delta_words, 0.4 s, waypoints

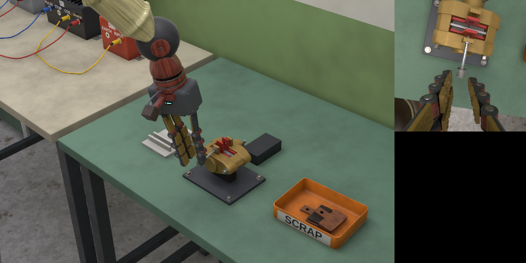R -43 783 1076, 19 98 3, 85 -15 -50, 23. Camera 1752, -2 56 83, 100 4 0

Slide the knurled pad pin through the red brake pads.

R right 5 down 22 away 1
